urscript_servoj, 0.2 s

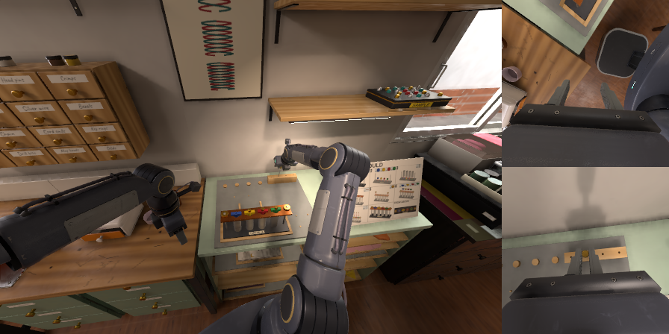R joints 37 39 9 72 -29 27 7, 613 -545 140, 54 -20 -82, -39 -92 -3, 13. L joints -17 30 25 95 -29 74 -29, 403 18 243, 0 1 -100, -99 -14 0, 60. Torso joints 533. Base. Camera 48 -43 738, 68 -37 -63, -48 -88 0
servoj([0.6373, 0.6720, 0.1634, 1.2557, -0.5040, 0.4657, 0.1151]) # right
rq_move(226) # right
servoj([-0.2930, 0.5202, 0.4418, 1.6661, -0.5011, 1.2857, -0.5062]) # left
rq_move(116) # left
set_torso([0.533])
set_base([0.000, 0.000, 0.0000])

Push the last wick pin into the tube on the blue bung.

servoj([0.6335, 0.6269, 0.1848, 1.2333, -0.4829, 0.5359, 0.0954]) # right
rq_move(235) # right
set_base([0.000, 0.000, -0.0004])
